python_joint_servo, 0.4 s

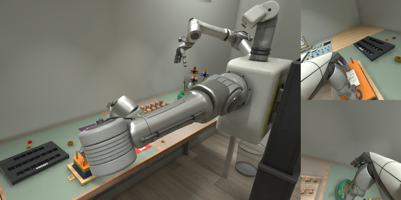R joints 86 77 -60 107 -109 95 -105, 602 -304 318, 0 0 -100, 87 -49 0, 104, tips 9 -10 133, 25 112 135, 7 113 135, -11 113 131. L joints 15 85 -42 141 35 -101 154, 451 468 64, 26 -4 -97, -5 -100 3, 30, tips 14 -18 123, 17 -80 123, 7 -49 68, -11 -47 60. Torso joints 675. Base. Camera -161 834 569, 62 -70 -36, -73 -68 5
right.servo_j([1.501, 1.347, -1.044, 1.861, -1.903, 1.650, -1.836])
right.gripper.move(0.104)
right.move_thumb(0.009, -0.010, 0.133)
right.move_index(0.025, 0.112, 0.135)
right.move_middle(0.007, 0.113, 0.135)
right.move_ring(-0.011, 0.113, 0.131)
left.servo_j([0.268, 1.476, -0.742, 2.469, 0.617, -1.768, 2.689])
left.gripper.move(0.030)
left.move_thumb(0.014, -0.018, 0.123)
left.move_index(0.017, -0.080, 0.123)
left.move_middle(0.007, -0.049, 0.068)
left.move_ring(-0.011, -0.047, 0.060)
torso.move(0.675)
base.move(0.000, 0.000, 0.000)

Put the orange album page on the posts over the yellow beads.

left.servo_j([0.266, 1.474, -0.743, 2.468, 0.612, -1.767, 2.690])
left.gripper.move(0.027)
left.move_thumb(0.014, -0.019, 0.124)
left.move_index(0.017, -0.079, 0.123)
